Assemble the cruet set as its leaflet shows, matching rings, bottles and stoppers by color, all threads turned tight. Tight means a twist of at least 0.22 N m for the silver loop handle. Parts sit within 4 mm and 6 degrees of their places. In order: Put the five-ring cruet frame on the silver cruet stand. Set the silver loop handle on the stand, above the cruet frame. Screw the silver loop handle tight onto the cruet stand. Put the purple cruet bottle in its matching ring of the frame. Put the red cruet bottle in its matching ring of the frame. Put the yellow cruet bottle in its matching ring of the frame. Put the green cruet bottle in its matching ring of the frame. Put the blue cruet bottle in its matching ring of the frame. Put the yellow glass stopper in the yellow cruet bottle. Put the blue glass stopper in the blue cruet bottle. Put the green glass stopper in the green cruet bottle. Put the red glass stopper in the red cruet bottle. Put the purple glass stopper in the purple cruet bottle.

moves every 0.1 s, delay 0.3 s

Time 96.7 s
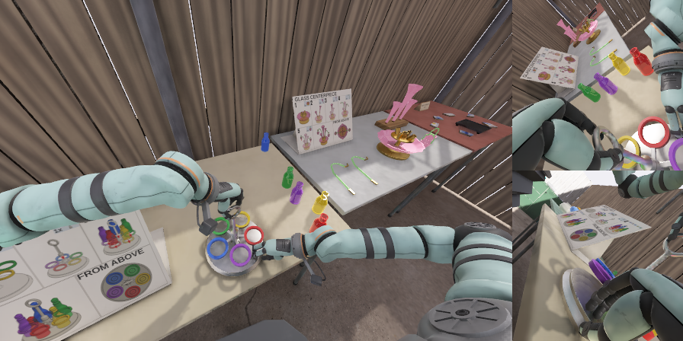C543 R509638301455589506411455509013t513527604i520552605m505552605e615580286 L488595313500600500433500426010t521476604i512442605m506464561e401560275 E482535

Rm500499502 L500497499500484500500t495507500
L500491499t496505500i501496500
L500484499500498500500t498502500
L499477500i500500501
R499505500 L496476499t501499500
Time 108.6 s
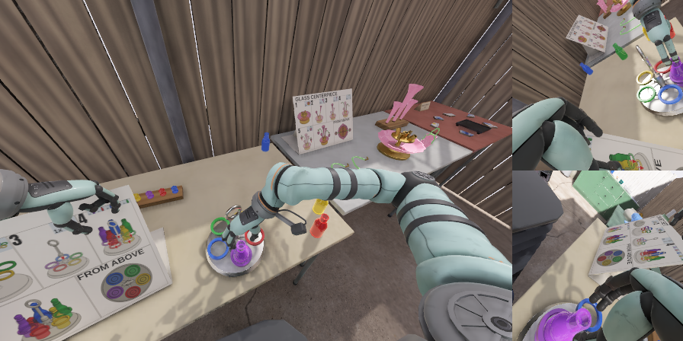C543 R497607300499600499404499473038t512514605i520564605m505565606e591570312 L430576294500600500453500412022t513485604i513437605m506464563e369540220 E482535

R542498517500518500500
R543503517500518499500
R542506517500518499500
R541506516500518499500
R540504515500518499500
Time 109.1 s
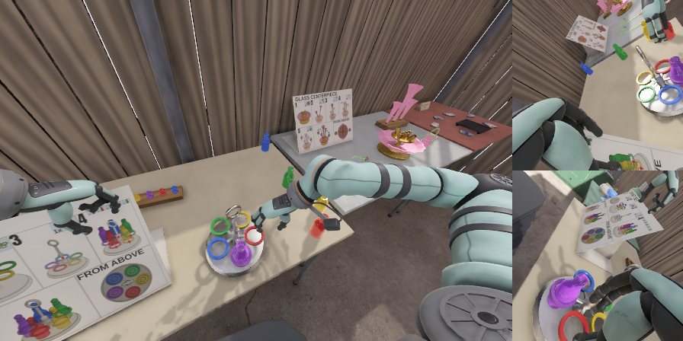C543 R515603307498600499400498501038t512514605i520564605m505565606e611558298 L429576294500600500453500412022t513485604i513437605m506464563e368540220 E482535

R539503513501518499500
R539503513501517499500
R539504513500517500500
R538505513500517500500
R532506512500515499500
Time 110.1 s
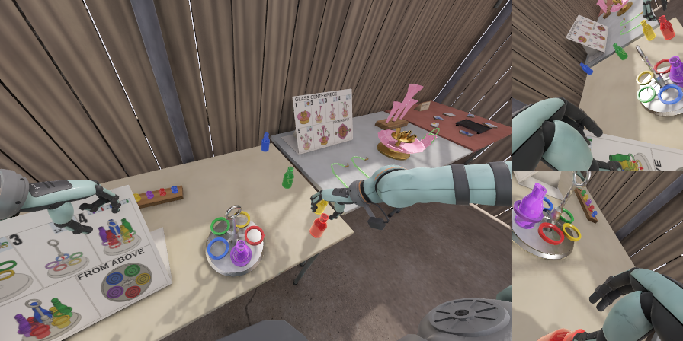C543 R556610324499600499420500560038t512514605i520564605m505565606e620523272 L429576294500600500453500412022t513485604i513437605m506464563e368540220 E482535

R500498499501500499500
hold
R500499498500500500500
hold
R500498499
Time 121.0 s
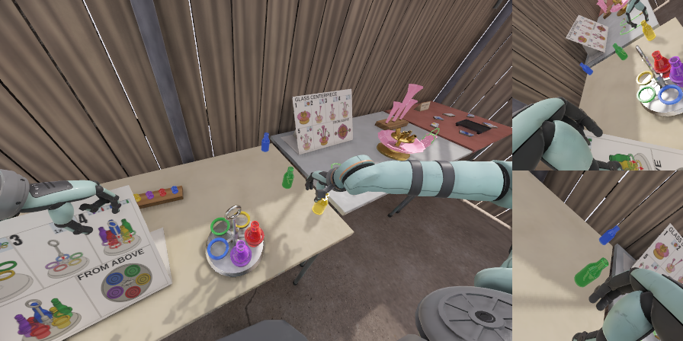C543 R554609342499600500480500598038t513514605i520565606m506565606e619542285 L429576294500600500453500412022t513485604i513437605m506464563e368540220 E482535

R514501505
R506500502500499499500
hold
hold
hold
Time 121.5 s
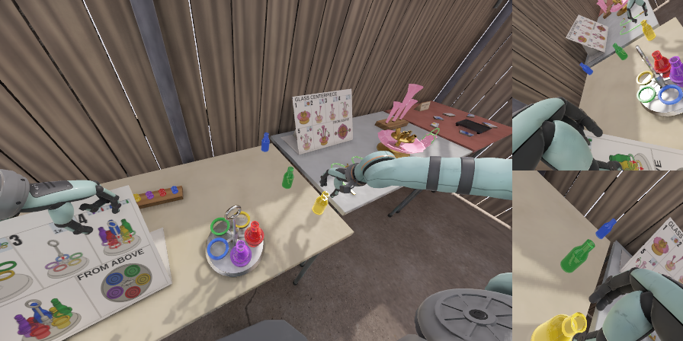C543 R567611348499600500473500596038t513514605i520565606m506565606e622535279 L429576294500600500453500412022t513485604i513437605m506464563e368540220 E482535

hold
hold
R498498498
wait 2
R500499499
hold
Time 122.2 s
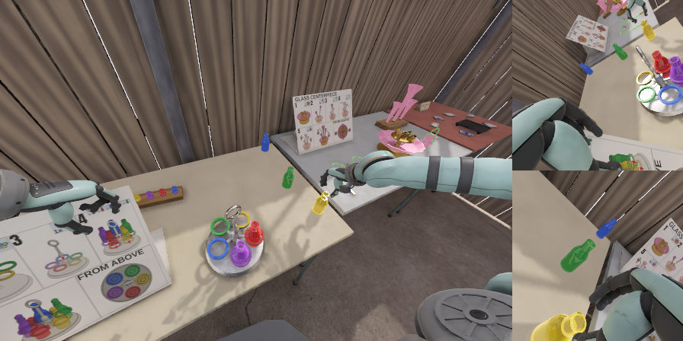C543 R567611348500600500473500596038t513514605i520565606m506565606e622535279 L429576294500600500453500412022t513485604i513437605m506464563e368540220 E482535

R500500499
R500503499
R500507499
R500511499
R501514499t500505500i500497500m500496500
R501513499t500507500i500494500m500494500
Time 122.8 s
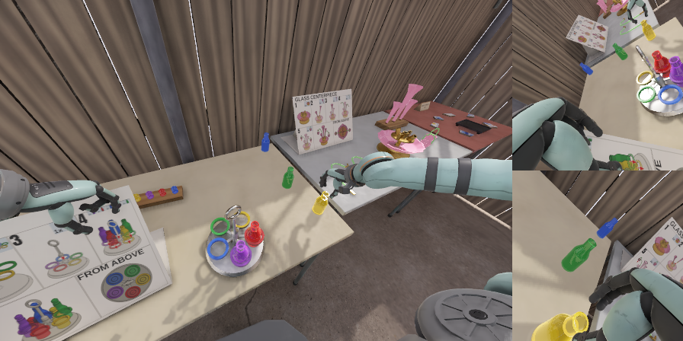C543 R567613349500600500473500596038t513514605i520565606m506565606e622536279 L429576294500600500453500412022t513485604i513437605m506464563e368540220 E482535

R500509499m500494500
R500504498t500506500i500494500m500494500
Rt500505500i500494500m500494500
Rt500505500i500494500m500494500
Rt500503500i500494500m500493500
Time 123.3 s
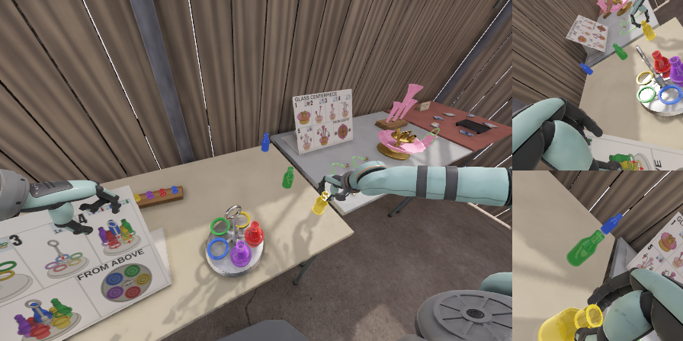C543 R567619348500600500473500596026t513520605i520559606m506559606e622540281 L429576294500600500453500412022t513485604i513437605m506464563e368540220 E482535

Rt500500499i499499499m500493499
Rt500506498i499496499m500497498
Rt501513497i499495499m499497498
Rt501513497m499498498
Ri499495498
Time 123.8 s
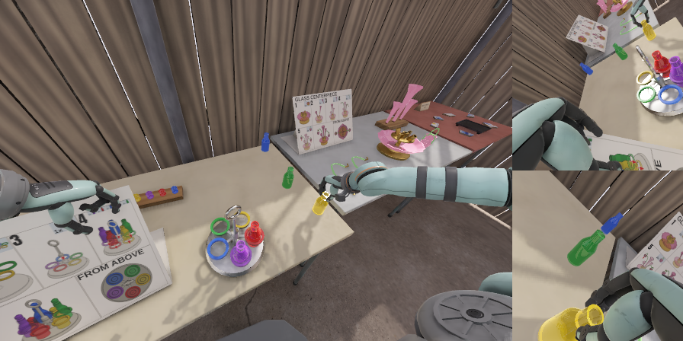C543 R567619348500600500473500596019t513521605i520554606m506552606e622540281 L429576294500600500453500412022t513485604i513437605m506464563e368540220 E482535

Rm500496498
Ri499494498
hold
R500498500
hold
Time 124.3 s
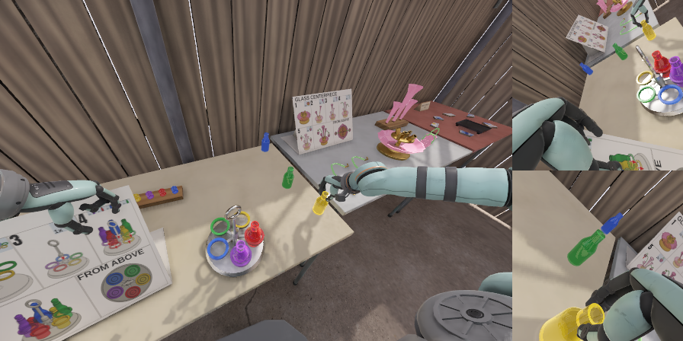C543 R567619348500600500473500596017t513524605i520554605m505553605e622540281 L429576294500600500453500412022t513485604i513437605m506464563e368540220 E482535

Rm500495498
Rt501511497i499493498
hold
Rt501512497
R500495499
R499490498
R494485497501497501500
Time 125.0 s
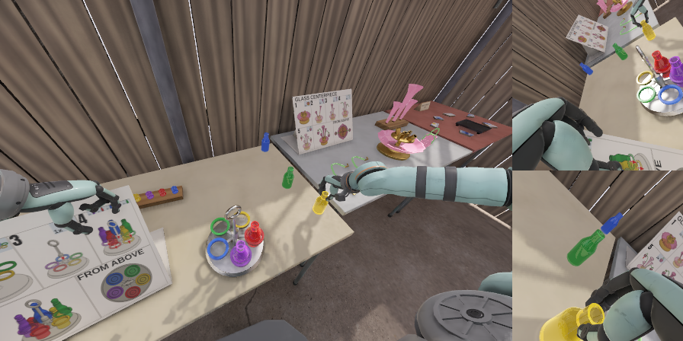C543 R567619349500600500473500596017t513524605i521554606m505553605e622540281 L429576294500600500453500412022t513485604i513437605m506464563e368540220 E482535

R487481495501494501500t501513496
R477477493500490500500i498492498m500494498
R466475491500486500500
R459475489500484500500
R455476488500482500500
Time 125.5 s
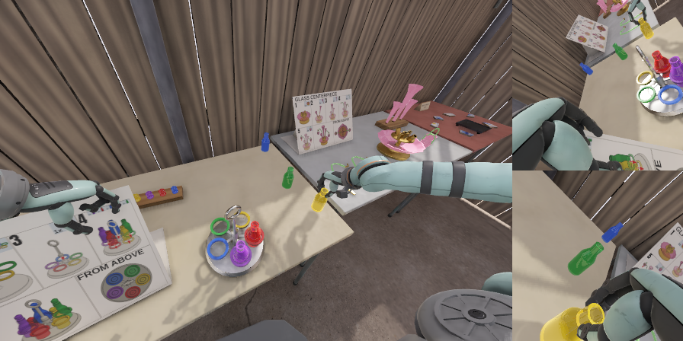C543 R563613347499600501466499594017t513524605i521554606m505553605e621538280 L429576294500600500453500412022t513485604i513437605m506464563e368540220 E482535

R452478488500481500500
R450480488500481500500e485515527
R449482488500481500500e482515530
R449483487500481500500
R450485486500481501500
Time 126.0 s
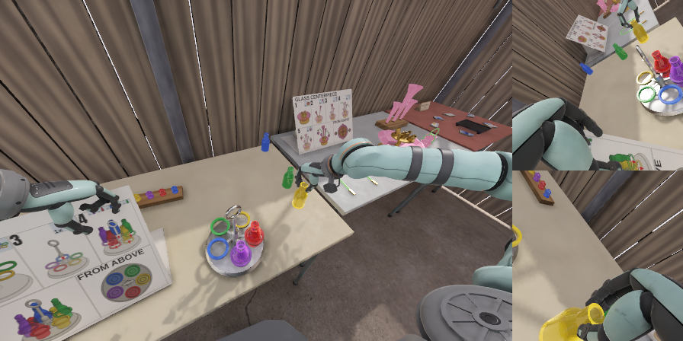C543 R539601342500600500438500579017t513524605i520554606m506553606e619541287 L429576294500600500453500412022t513485604i513437605m506464563e368540220 E482535

R450487486500480501500
R451491484500481501500
R452497482500482500500
R457504483500483500500
R466512485500486501500
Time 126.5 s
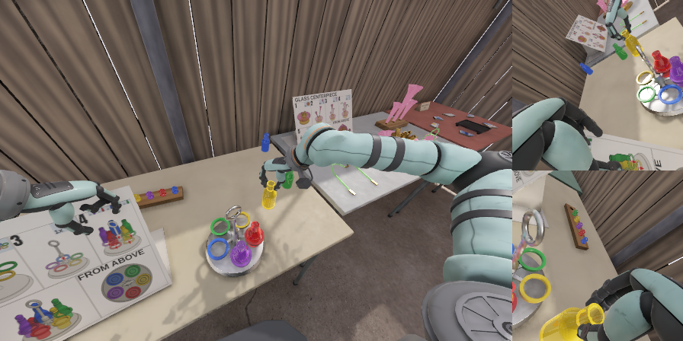C543 R512594335500600500414500551017t513524605i520554606m506553606e605550304 L429576294500600500453500412022t513485604i513437605m506464563e368540220 E482535

R478515489500491501500
R489515493500496501500
R497510496
R500503498500499500500
hold
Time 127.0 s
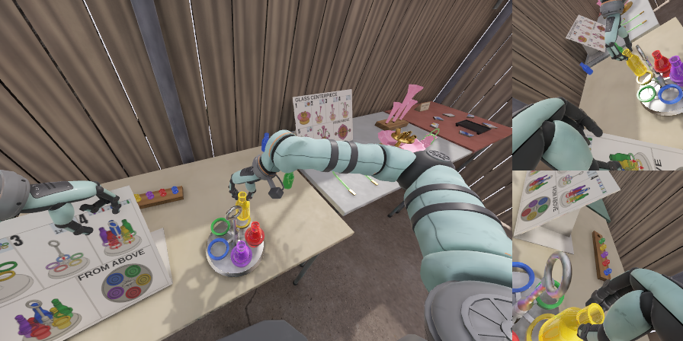C543 R493599328500600500404500528017t513524605i520554606m506553606e590558315 L430576294500600500453500412022t513485604i513437605m506464563e369540220 E482535

hold
R501500500499500501500
R502501501498501502500
R502502501
R501503500500500501500
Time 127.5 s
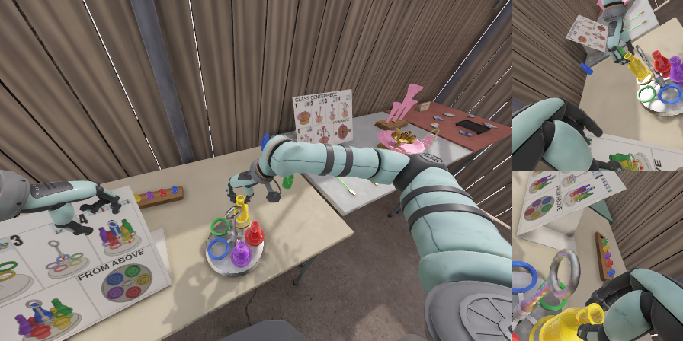C543 R492602327500600500404500527017t513524605i520554606m506553606e588560315 L429576294500600500453500412022t513485604i513437605m506464563e369540220 E482535

R500505499
R500506499
R501508499
R501511499
R501515499
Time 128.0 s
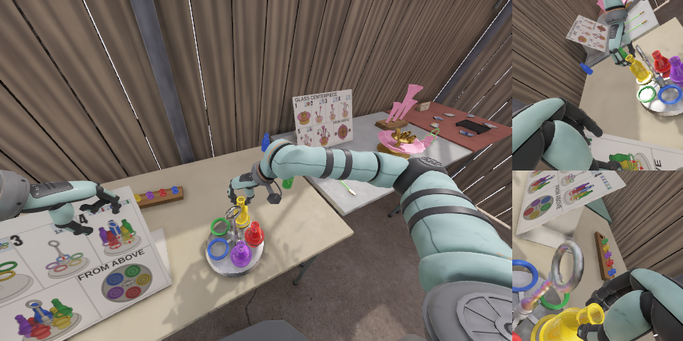C543 R493605328498600498404499527017t513524605i520554606m506553606e589562314 L429576294500600500453500412022t513485604i513437605m506464563e369540220 E482535

R501517499
R500515499
R500512499500500500500
R500506499
hold
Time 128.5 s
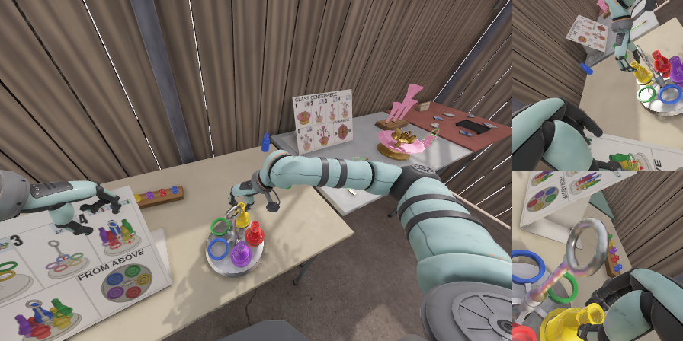C543 R493613328498600498404499527017t513524605i520554606m506553606e589567313 L429576294500600500453500412022t513485604i513437605m506464563e369540220 E482535

hold
Rt500507499i500496499m500497499
Rt501500500i500499500m500499500
Rt500499500i500501500m500501500
Rt500499500i499502500m500502500
Rt500499500i500503500m500503500
R501499499t500498500i500503500m500503500
Rt500492500i500508500m500509500
Rm500509500
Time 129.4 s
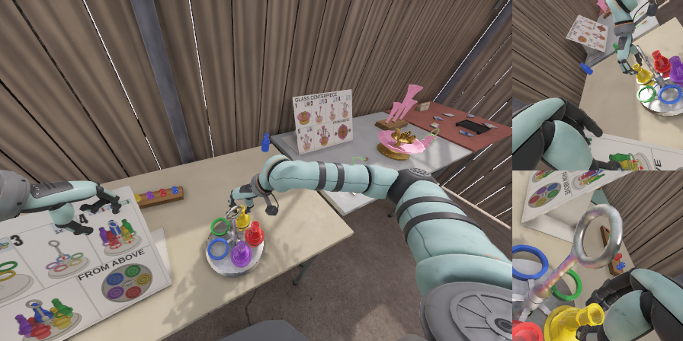C543 R493615328498600498404499527021t513522605i520556606m506555606e589569313 L429576294500600500453500412022t513485604i513437605m506464563e369540220 E482535

hold
hold
hold
hold
hold
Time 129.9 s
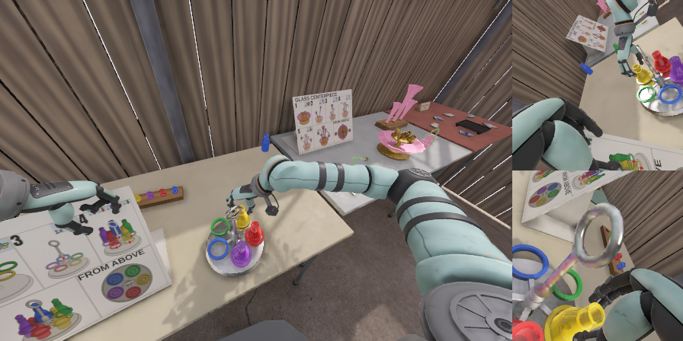C543 R493616328498600498404499527038t513514605i520564606m506565606e589569313 L429576294500600500453500412022t513485604i513437605m506464563e369540220 E482535

hold
R501496499
R501490499
R501485500
R501484501
R504485506500502500500
R509488514500505500500
R516491524500508500500
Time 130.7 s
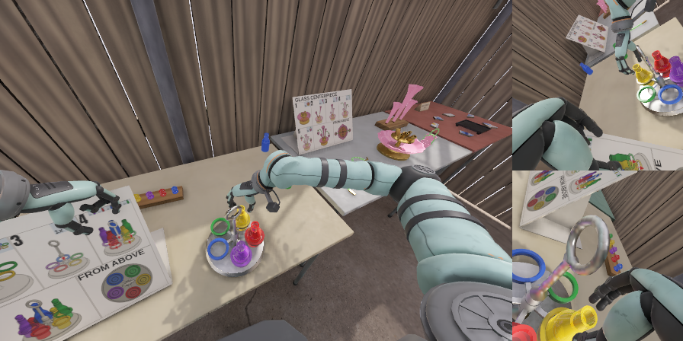C543 R493611328498600498404499527038t513514605i520564606m506565606e589567313 L429576294500600500453500412022t513485604i513437605m506464563e369540220 E482535

R523492532500511500500
R529494535501512499500
R533499536501513499500
R536503537501514499500
R537504536501514499500
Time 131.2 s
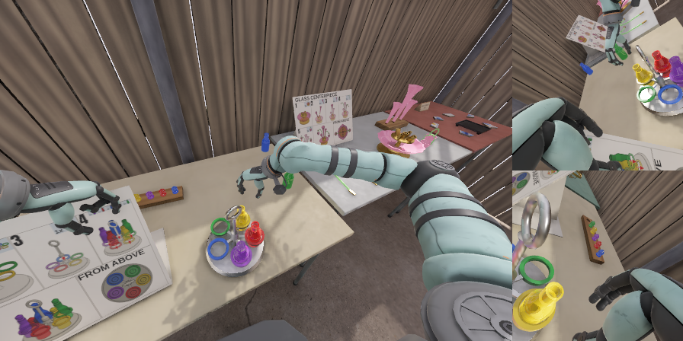C543 R501606340498600498409499540038t513514605i520564606m506565606e593562312 L429576294500600500453500412022t513485604i513437605m506464563e369540220 E482535

R536504536501514499500
R536503536501514499500
R536502536501514499500
R536502535500514499500
R533502531500512499500
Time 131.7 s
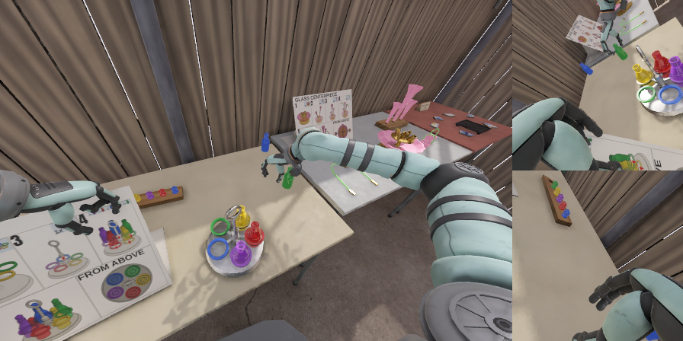C543 R520609361499600499422500563038t513514605i520564606m506565606e600560308 L429576294500600500453500412022t513485604i513437605m506464563e368540220 E482535

R528502526501510499500
R521502519501508500500
R513502511501505500500
R507501505501503499500
hold
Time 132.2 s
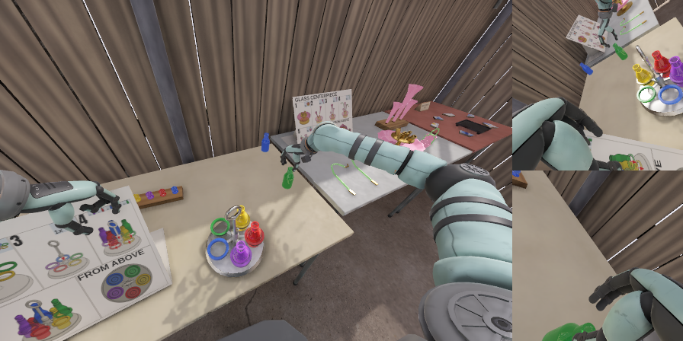C543 R538611378500600499438501578038t513514605i520564606m506565606e602560306 L429576294500600500453500412022t513485604i513437605m506464563e368540220 E482535

R500498500
hold
hold
R500502498
R499507498500500501500
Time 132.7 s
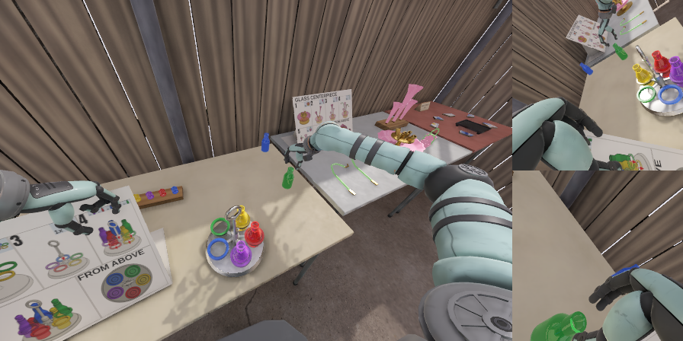C543 R541611381500600500441500581038t513514605i520564606m506565606e602560306 L429576294500600500453500412022t513485604i513437605m506464563e368540220 E482535

R499512499
R500514499t500504500i500495500m500496500
R500512499t500507500i500493500m500494500
R500508499i500493499m500494499
R500504499t500506499i500493499m500494499
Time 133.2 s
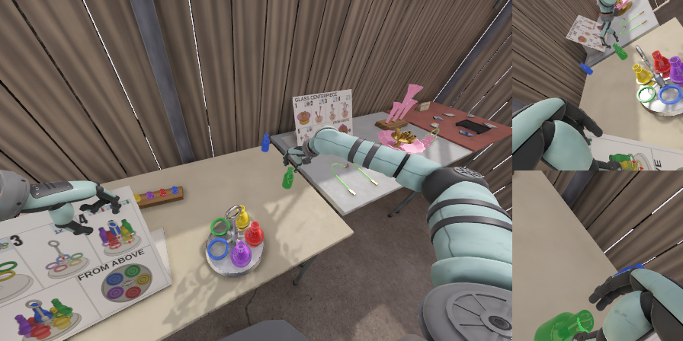C543 R540616381500600500441500581038t513514605i520564606m506565606e601562306 L429576294500600500453500412022t513485604i513437605m506464563e368540220 E482535

Rt500505500i500494500m500494500
Rt500505500
Rt500499500i500499500m500495500
Rt500501499i500498499m500499499
R501499499t500507498i499496499m500498499
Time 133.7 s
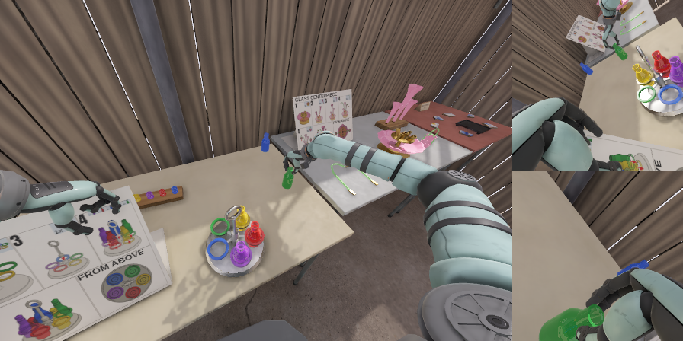C543 R540619381500600500441500581020t513522605i520554606m506556605e601564306 L429576294500600500453500412022t513485604i513437605m506464563e368540220 E482535

Rt501513497i499494499m499496498
Rt501514496i499494498m499495498
Rt501513497i499493498m500494498
Rm500494498
R500498499
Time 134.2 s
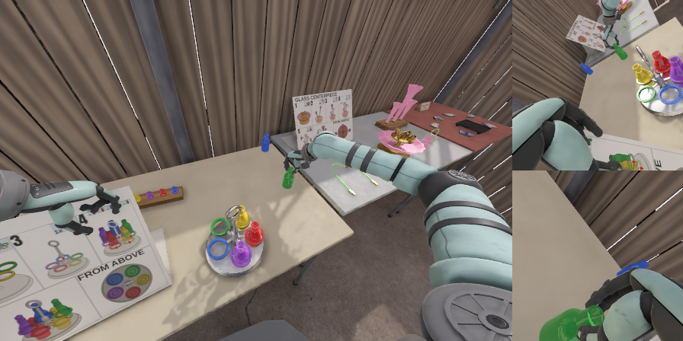C543 R540619381500600500441500581018t513523604i520553606m505554605e601564306 L429576294500600500453500412022t513485604i513437605m506464563e368540220 E482535

R499494499
R498490498500499500500
R493489495500497500500
R486488492500494500500
R478486488500490500500
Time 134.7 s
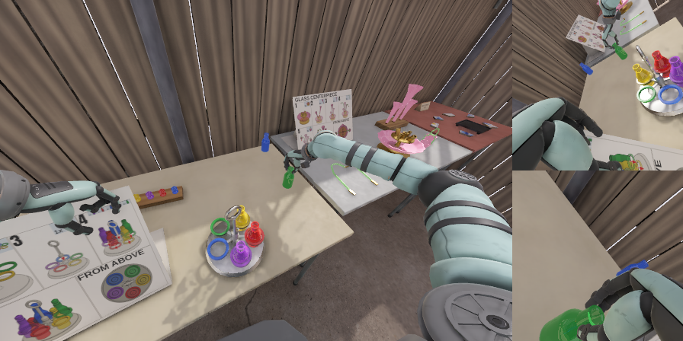C543 R540618381500600500441500581017t513523604i520553605m505554605e601564306 L429576294500600500453500412022t513485604i513437605m506464563e368540219 E482535

R471485484500487500500
R465484479500485500500
R462483475500483500500
R461485473500482500500
R461487473500482501500e485499510
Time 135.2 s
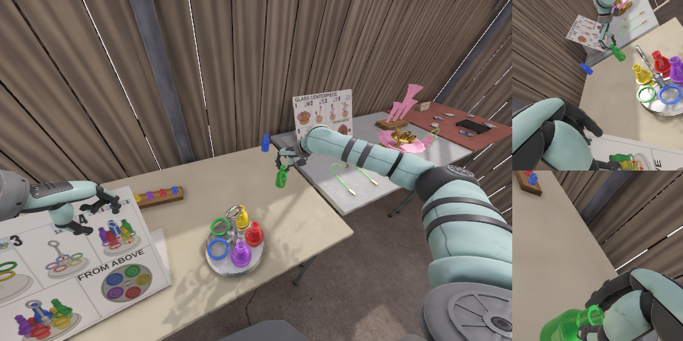C543 R529612375500600500428500569017t513523604i520553605m505554605e599562308 L429576294500600500453500412022t513485604i513437605m506464563e368540220 E482535

R460489473500482501500
R459489475500482500500
R457487476499482500500
R457486476499482500500
R458487474500482500500
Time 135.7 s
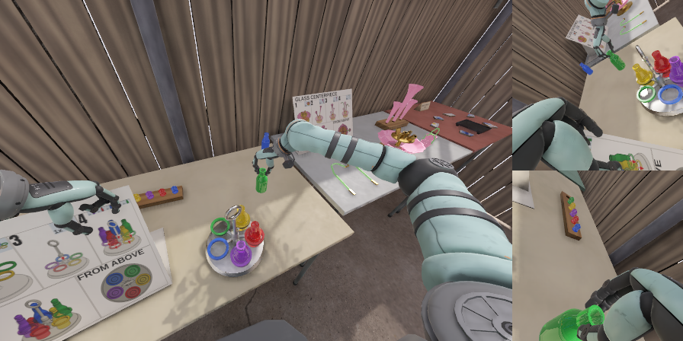C543 R507605361500600500409500541017t513523604i520553605m505554605e592562313 L430576294500600500453500412022t513485604i513437605m506464563e368540219 E482535

R461488471500482500500
R467490466500482500500
R472493462500482501500
R480497459500483501500
R487501458500484500500
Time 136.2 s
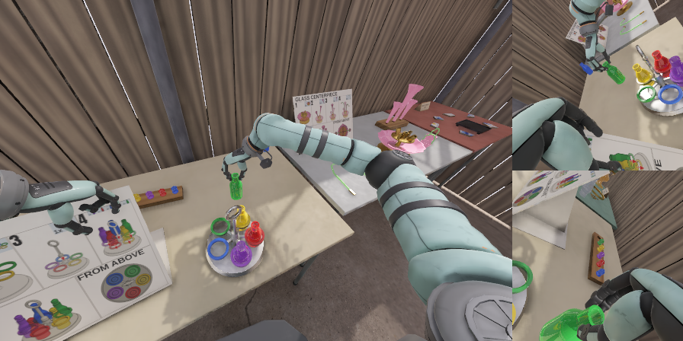C543 R485600347501600500400501508017t513523604i520553605m505554605e577562319 L430576294500600500453500412022t513485604i513437605m506464563e369540219 E482535

R493504461499486500500
R497505468499489500500
R500504478500493500500
R502503486500496500500
R502501493
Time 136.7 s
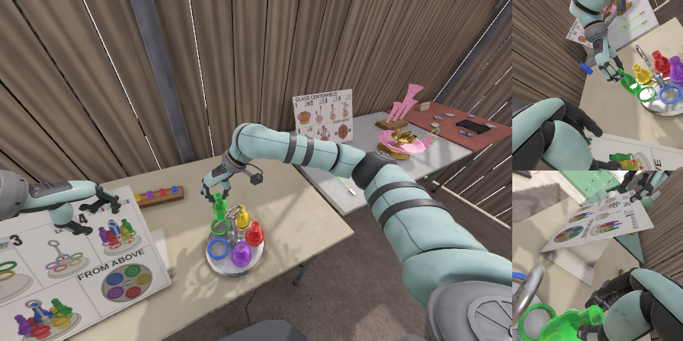C543 R476600326501600500402501479017t513523604i520553605m505554605e570564321 L430576294500600500453500412022t513485604i513437605m506464563e369540219 E482535

hold
hold
hold
hold
hold
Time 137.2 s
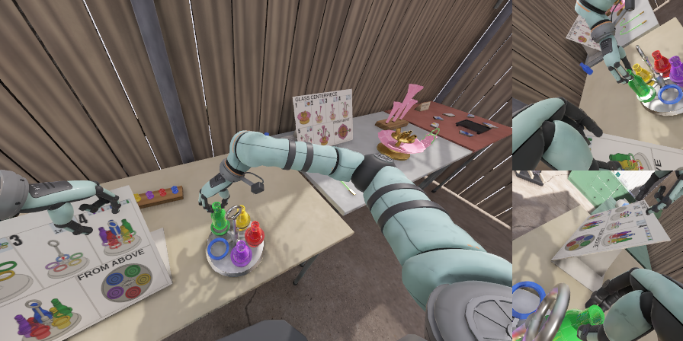C543 R476602321501600500404501473017t513523604i520553605m505554605e569566320 L430576294500600500453500412022t513485604i513437605m506464563e369540219 E482535

hold
hold
R502500499499500501500
R502501499499500502500
R502502499
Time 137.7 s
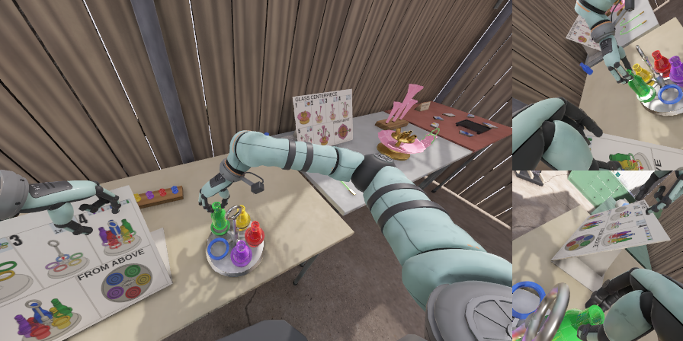C543 R476602321501600500404501473017t513523604i520553605m505554605e570566320 L430576294500600500453500412022t513485604i513437605m506464563e369540219 E482535

R501502499
R501503499
R500505499
R500509499
R501513499
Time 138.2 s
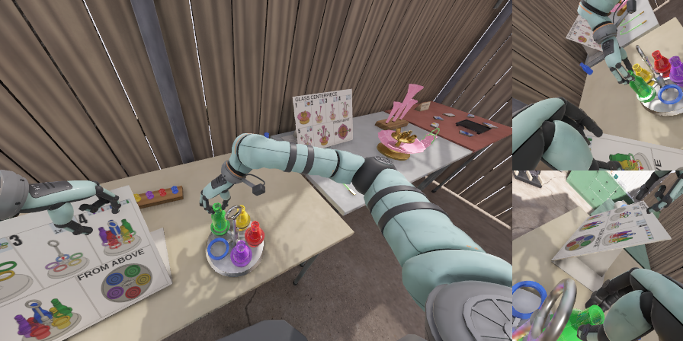C543 R476604321499600499404499473017t513523604i520553605m505554605e570567320 L430576294500600500453500412022t513485604i513437605m506464563e369540219 E482535

R502515499
R501515499
R501513499
R501509499
R501505499
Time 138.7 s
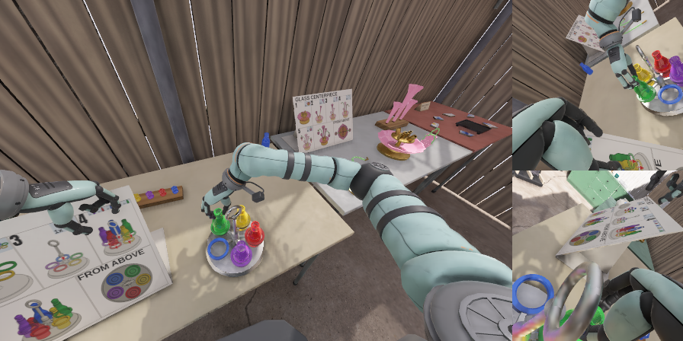C543 R476611320499600499404499473017t513523604i520553605m505554605e571571319 L430576294500600500453500412022t513485604i513437605m506464563e369540219 E482535

hold
hold
Rt501509498i499495499m500496499 L501494499
R500498499t501503499i500498499m500498499 L501489499
R501493499t500499500i500501500m500501500 L501482499
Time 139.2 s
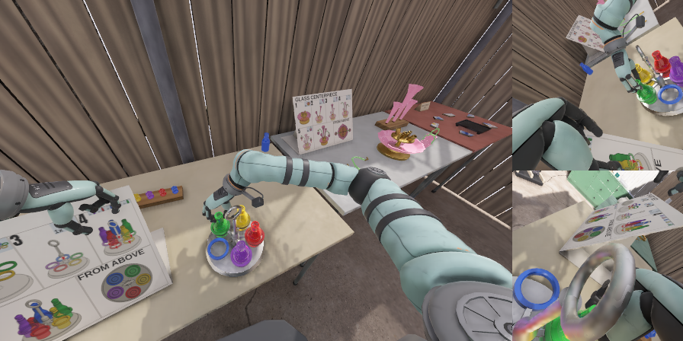C543 R476615321499600499404499473017t512524604i520552605m505554605e570574318 L430576294500600500453500412022t513485604i513437605m506464563e369540220 E482535

R501487499t500499500 L501477499500500501500
R499483499t500499500i500502500m500502500 L501480499
R494482497t500498500i500503500m500503500 L501486499
R484481494t500495500i500507500m500506500 L501492499
R474480491t500492500i500510500m500508500
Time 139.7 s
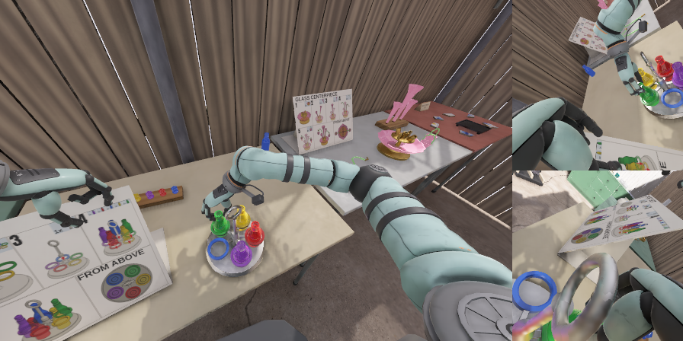C543 R476612320499600499404499473021t512521605i520554606m505555605e571573319 L430568294499600500453499412022t513485604i513437605m506464563e369537220 E482535

R467481488t500494500
R466483487501500499500
R474487490
R485491494
R494495497
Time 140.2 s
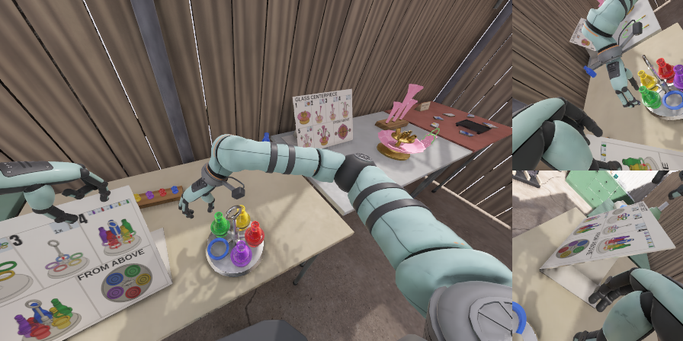C543 R464602316500600499404500473037t512515605i520564606m505564605e560567321 L430566294499600499453499412022t513485604i513437605m506464563e370536221 E482535

hold
hold
hold
R501498499
hold
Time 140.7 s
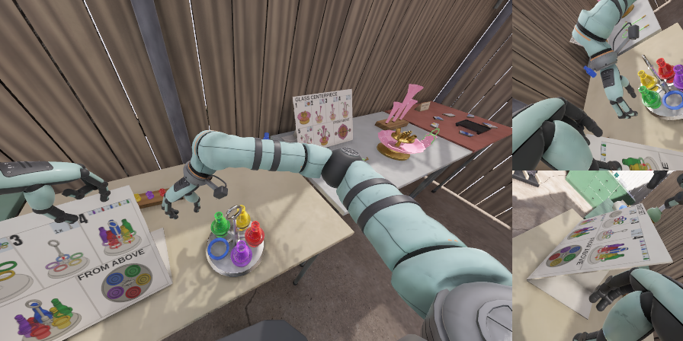C543 R457599314500600500404500473038t512514605i520565606m505564605e551564322 L430566294499600500453499412022t513485604i513437605m506464563e370536221 E482535

hold
L502498500
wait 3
B500498503
B499491512
B498482525
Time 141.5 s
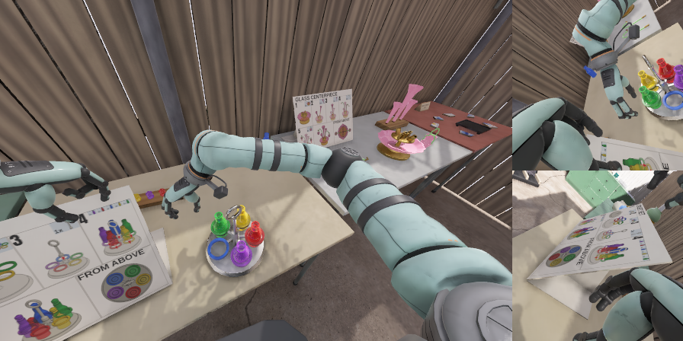C543 R457599314500600500404500473038t512514605i520565606m505564605e551564322 L430566294499600500453499412022t513485604i513437605m506464563e370536221 E482535

B498472537
B497464548
B497457558
B497452566
B498448572
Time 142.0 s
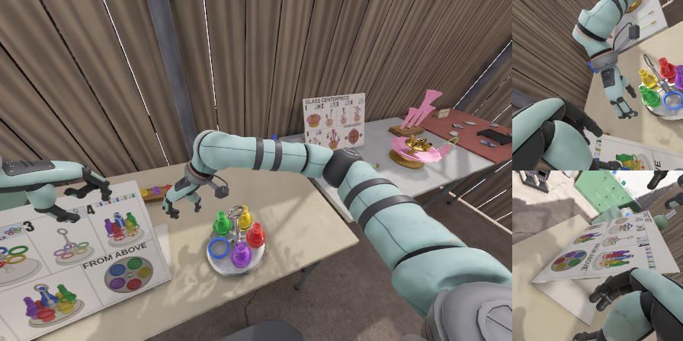C543 R458599314501600500404500473038t512514605i520565606m505564605e553564321 L431566294500600500453500412022t513485604i513437605m506464563e369536224 E482535

B498445574
B497445575
B497447573
B498450569
B498454562
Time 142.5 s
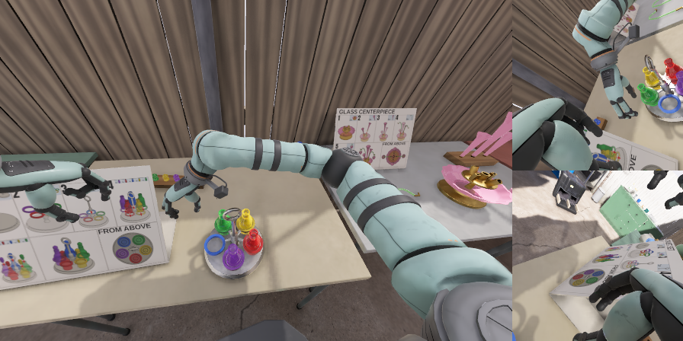C543 R458599315500600500404500473038t512514605i520565606m505564605e552564321 L430566294499600500453499412022t513485604i513437605m506464563e367536225 E482535

B497460554
B497468543
B498477531
B499487519
hold
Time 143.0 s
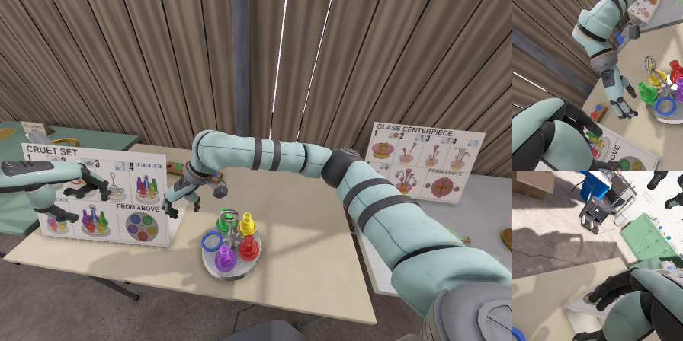C543 R457599314500600500404500473038t512514605i520565606m505564605e551564321 L430566294499600499453499412022t513485604i513437605m506464563e367536223 E482535

hold
hold
hold
hold
R507498502500502500500
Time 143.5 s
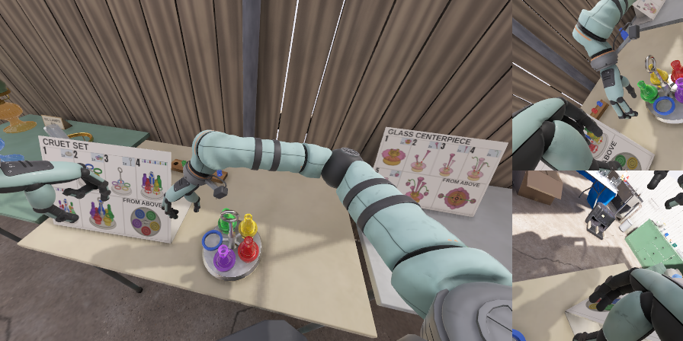C543 R457599314500600500404500473038t512514605i520565606m505564605e552564322 L430566294499600500453499412022t513485604i513437605m506464563e370536221 E482535

R510498506500504500500
R517499511501507500500
R525499516501510500500
R534499522501513501500
R541500526501516501500
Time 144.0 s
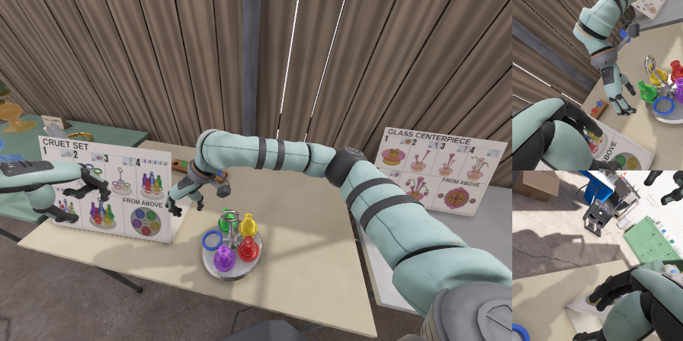C543 R460599316500600500403500477038t512514605i520565606m505564605e553563322 L430566294499600500453499412022t513485604i513437605m506464563e370536221 E482535

R545502528501518500500
R546502529501519499500
R546502528501519499500
R546502528501519500500
R545503528501518500500
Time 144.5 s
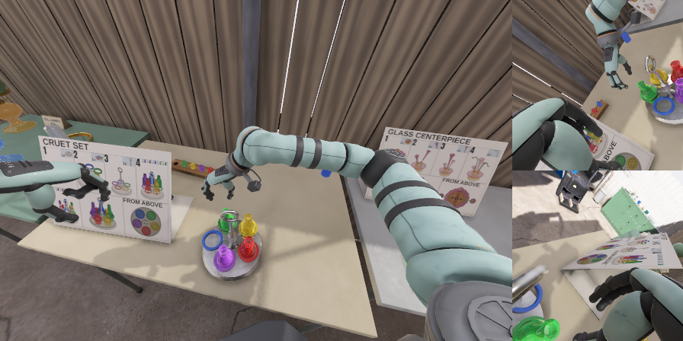C543 R480600330500600502400500506038t512514605i520565606m505564605e573562320 L430566294499600500453499412022t513485604i513437605m506464563e369536221 E482535

R545504527501518499500
R546504528501519499500
R546503528501519499500
R545503528502519499500
R545503528502519498500
